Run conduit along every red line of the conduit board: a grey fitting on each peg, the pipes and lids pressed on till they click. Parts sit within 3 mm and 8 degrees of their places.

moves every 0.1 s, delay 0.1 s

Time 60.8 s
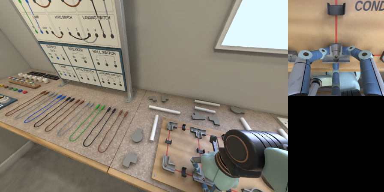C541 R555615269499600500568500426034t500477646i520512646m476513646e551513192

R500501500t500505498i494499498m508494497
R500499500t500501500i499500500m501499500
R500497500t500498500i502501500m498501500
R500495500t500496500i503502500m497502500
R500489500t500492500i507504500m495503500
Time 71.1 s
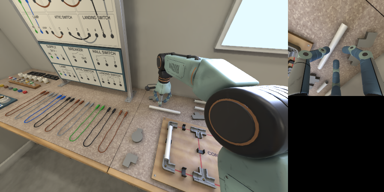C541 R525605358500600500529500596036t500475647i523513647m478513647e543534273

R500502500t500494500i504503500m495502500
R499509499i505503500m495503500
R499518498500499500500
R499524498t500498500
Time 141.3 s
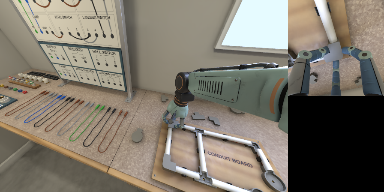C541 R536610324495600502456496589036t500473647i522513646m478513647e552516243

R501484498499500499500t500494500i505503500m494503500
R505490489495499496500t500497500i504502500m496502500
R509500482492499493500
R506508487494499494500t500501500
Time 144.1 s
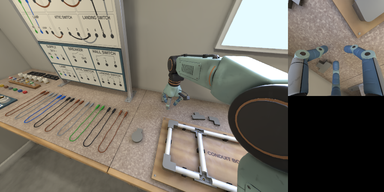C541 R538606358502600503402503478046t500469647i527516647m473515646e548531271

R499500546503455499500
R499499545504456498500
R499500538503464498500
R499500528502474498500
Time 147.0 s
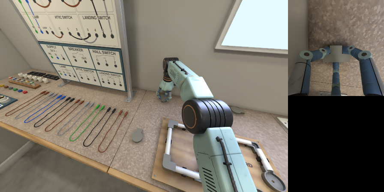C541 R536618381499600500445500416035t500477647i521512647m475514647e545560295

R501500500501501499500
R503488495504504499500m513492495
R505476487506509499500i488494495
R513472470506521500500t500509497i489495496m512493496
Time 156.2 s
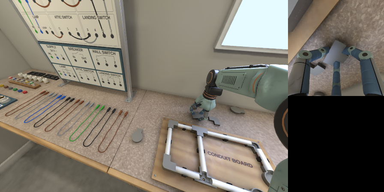C541 R581615341500600500503500600034t500474647i520513646m480513646e560525260

R491470473500503500500
R485476460500504500500
R482487452500505500500
R481497449500505500500
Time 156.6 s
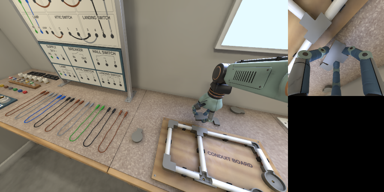C541 R575606325501600501509499600034t500474647i520513646m480513646e556516244

R481501448499506500500i492492496m510490495
R481501448499506500500
R481502448499505501500
R481502448499505501500m509489495
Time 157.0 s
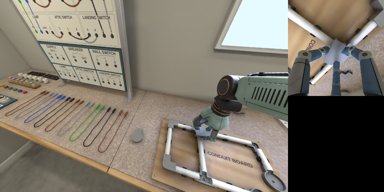C541 R567606302501600501517499599034t500473647i520512646m480513646e552511222

R481502448499506500500
R481502448499506500500
R482502449499505501500
R484501455499505501500
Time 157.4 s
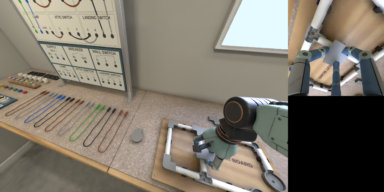C541 R560607282501600501524499597034t500473647i520512646m480512646e550511205

R487501464499504500500i493492497
R491501477499503500500
hold
hold
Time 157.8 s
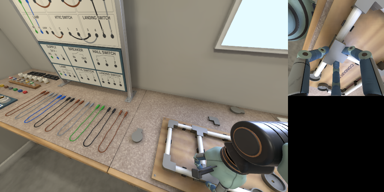C541 R555607269501600500530499596034t500473647i520512646m480512646e552514187

hold
hold
R500504500500501500500i494492496m508489495
R501507500500502501500
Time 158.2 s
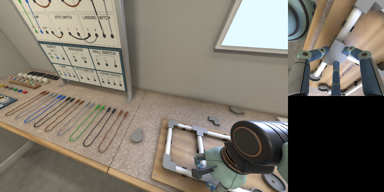C541 R555608269500600500530500595034t500473647i520512646m480512646e551514188

R501508501
R500506501500501500500
R500505500
R500504500t500513495i495492497m508489495
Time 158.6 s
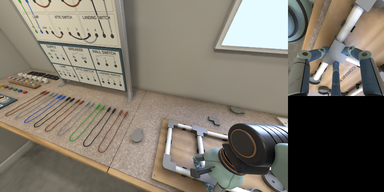C541 R555611269500600500532500595034t500472647i520511646m479512646e551513190

R500503500
hold
hold
R500500500t500507498i498496499m504494498
R500499500t500500501i499500500m501500500
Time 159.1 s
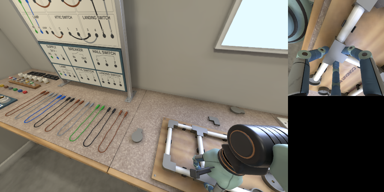C541 R555611269500600500532500595034t500472647i521511646m480512646e551513190

R500498500t500498500i502501500m498501500
R500495500t500496500i504502500m496502500
R500489500t500493499i508504500m492504500
R499484499t500494499i508504500m491505500
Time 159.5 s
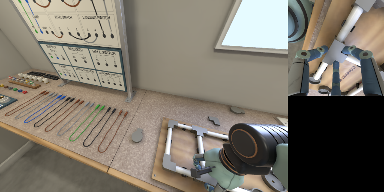C541 R555608269500600500532500595043t500468647i524513646m476514646e551514188

R497490490497499501500t500498499i505503500m494503500
R495500483493498502500m498501500
R496507487
R499510496498499501500
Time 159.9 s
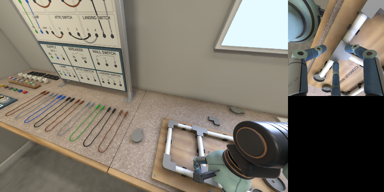C541 R553607264498600494530506595052t500465646i529516646m470517646e551514186

R500510499
R500512499i500501501m500501501
R500514499
R499516499i500502502
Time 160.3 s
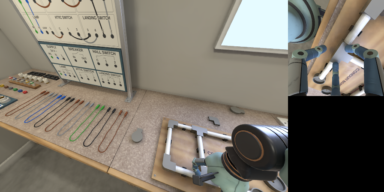C541 R554608265498600495530505595052t500466646i529515644m470515645e551514186

R499516498i500503503
Ri501504504m501504504
Ri501505504
Ri501505505
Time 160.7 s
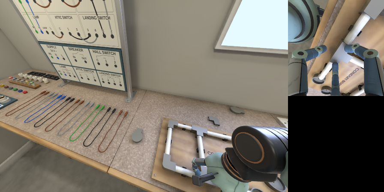C541 R554608265499600497530504595051t500466646i529515644m470515644e551514186

Ri501506505m501505505
R499511498
R500507498i501507505m501506505
R500502499
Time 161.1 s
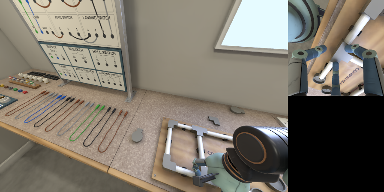C541 R554608264498600496530504595052t500466646i529516647m471517647e551515185

R498497501
R491492508498500500500i502505502
R481489515i501500499m500500499
R468492524501500500500i500497497m500497497
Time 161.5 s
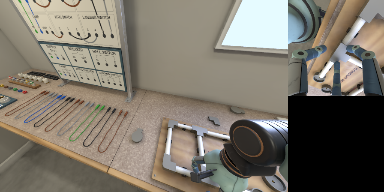C541 R549604267499600494530506595056t500466646i530521650m471521650e556514188

R458497531i499496497
R453500534501501500500m499498498
R451501535502501500500m499499499
R452501534
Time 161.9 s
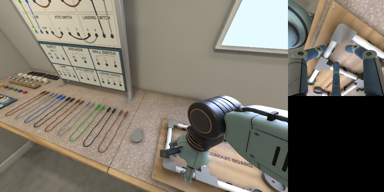C541 R529604281500600495531505595053t500466646i529518647m471517647e563512209

R452501534502501501500
R451502535503501501500
R452502535
R453501535502500500500
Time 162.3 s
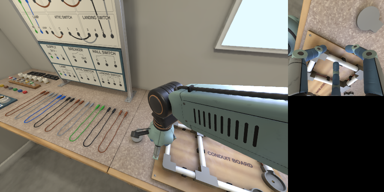C541 R509604295500600497531502595053t500466646i529517647m471517646e556512230

R454501534502501500500
R462502528502501501500
R471501521502500501500
R485500512
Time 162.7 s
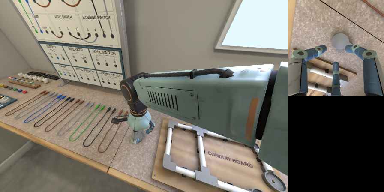C541 R492605307501600499532500595053t500466646i529517647m471517646e545516244

hold
hold
R500500500
R500502500t500494500i506503500m494503500
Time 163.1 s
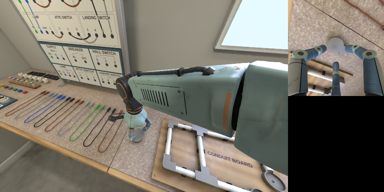C541 R490605309500600500532500595053t500466646i529517647m471517646e544517245

R500509500500501500500t500490500i509505500m491505500
R500517499i508504500
R499523499500501500500
R499525499t500499500m498501500
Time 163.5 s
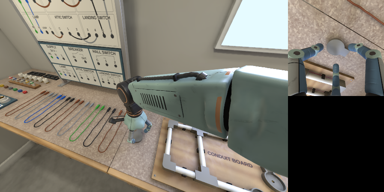C541 R490612308500600500533500594071t500456646i537522647m463522646e543517246

R500521499
R500513499
R500506500
hold
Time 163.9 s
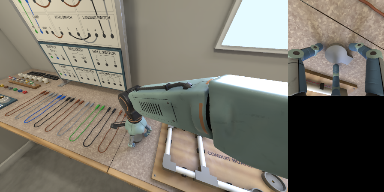C541 R490618308500600500533500594072t500456646i537522647m462522646e542518248

hold
hold
Rt500512500i490494500m510494500
hold
Rt500512500i489494500m510494500
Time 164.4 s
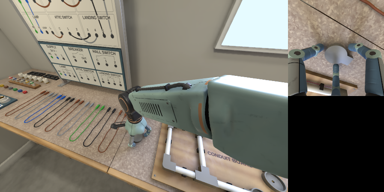C541 R490618308500600500533500594056t500465646i531518647m468518647e542518248

Rt500502500i497498499m503499500
Rt500504499i493496498m506496498
Rt500508497i488493495m511493496
R501494499t500509497m512493496
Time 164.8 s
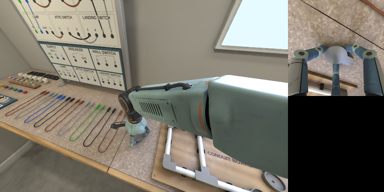C541 R490618308500600500533500594052t500467647i529517647m470517646e542518248

R503481498500499500500i488493496
R512472494500495500500m512494496
R527469486500488500500
R540475479500483500500
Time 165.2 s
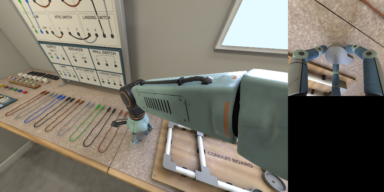C541 R496607305500600500524500597051t500467646i529516646m470517646e548515240

R547487475500480500500
R550496474499478500500
R551499473499477499500
R551500473499477499500
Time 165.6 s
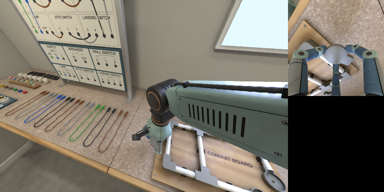C541 R518604294499600500492499600051t500467646i529516646m470517646e559512222

R550500473499477499500
R551500473500477499500
R552500473500477499500
R552500472499478499500
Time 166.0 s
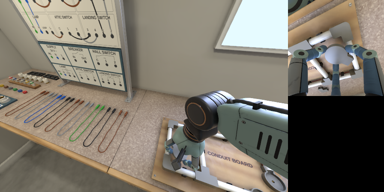C541 R540604282499600501458499591051t500467646i529516646m470517646e560512202

R550501473499478499500
R551500473499477499500
R552500473499477499500
R551500473499478499500
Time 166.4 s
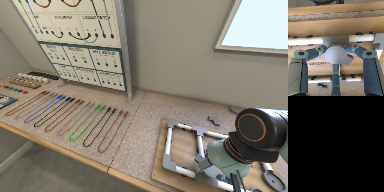C541 R562604270498600500430499572051t500467646i529516646m471517646e543513190

R551500473500477499500
R551501473500477499500
R551502473499478498500
R545505477499481498500
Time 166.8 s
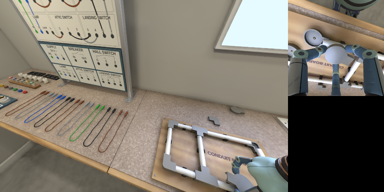C541 R585604259499600501410499544051t500467646i529516646m471517646e523515203

R534509483499485499500
R521509489499491499500
R509505495499496499500
hold
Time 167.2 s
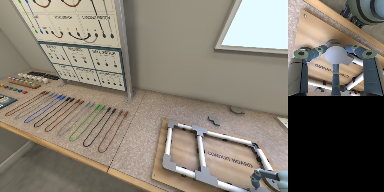C541 R594607254499600500405499530051t500467646i529516646m471517646e523514213

hold
R501500500
R502503500500502499500
R503507501500503499500
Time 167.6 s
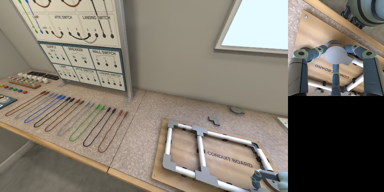C541 R595608254500600500405500531051t500467646i529516646m471517646e524514213

R503509502500503500500
R502508501
R500506500
R499505500
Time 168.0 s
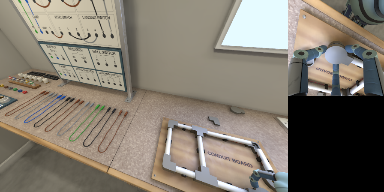C541 R595611254500600500406500533051t500467646i529516646m470517646e526514214

R500503500t500509497i488495496
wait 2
Rt500506498i491495497m508495497
R500499500t500502499i497498499m503498499
R500498500t500499500i501500500m499500500
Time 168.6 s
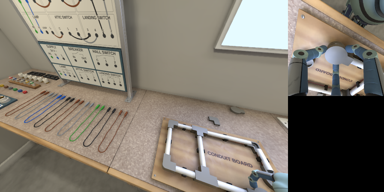C541 R595611254500600500406500533052t500467646i529517646m470517646e526514214

R500495500t500497500i503502500m498502500
R500488500t500495500i504502500m496502500
R500483500t500496500i503502500m497502500
R500488500
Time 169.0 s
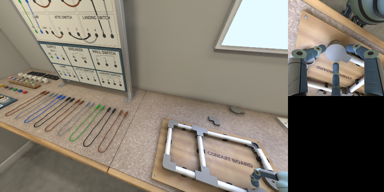C541 R595607254500600500406500533060t500462646i533519646m467519646e524514213

Rt500498500i502501500
hold
hold
R501500500t500505500i495497500m504498500
R502500500500500499500t500511501i490494501m510495501
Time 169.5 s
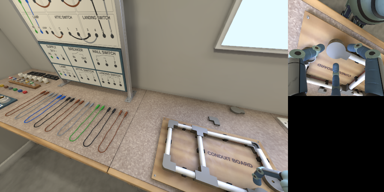C541 R596606254500600500406500533062t500461646i534520646m466519646e524514213

R503500499500500498500i490494500
R503500499499500498500t500501500i497498499m503498500
R503501499499500498500t500506498i491495497m508495497
R503501500500500498500t500503499i497499499m503498499
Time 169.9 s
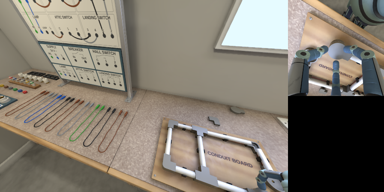C541 R597606254503600499406503533043t500469646i525514646m475514646e524514213

R502501500500500498500t500507498i493496498m507496498
R502501499499500498500t500508498i492495497m509495497
R502501499t500498501i503501501m498501501
R502502499499500499500t500497502i505503502
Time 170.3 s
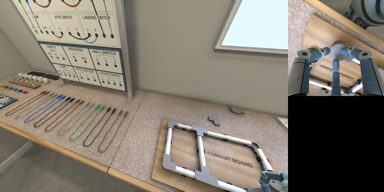C541 R598606253506600498406506533026t500477644i518510644m482510644e524514212

R502506500t500495502i506504503
R501509500500500499500
R500510500
R500513500m498501501
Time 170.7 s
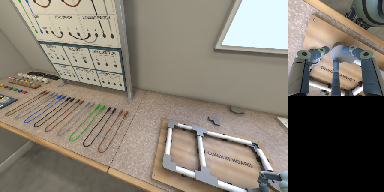C541 R599608254507600498406507533038t500472646i523513645m477512645e525514213

R500515500i501501502m498502502
R501516499i501502503
R501516499m498504504
Ri501504505
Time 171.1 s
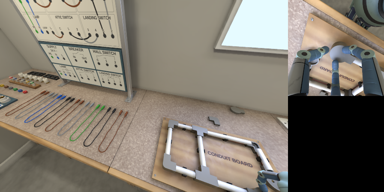C541 R598609254506600498406506533037t500472646i524511644m477511644e526514213

Rm497505505
Ri501505505m497506505
Ri501506506m496507506
R502512499
R502506499i501507506m495508506
R501502499
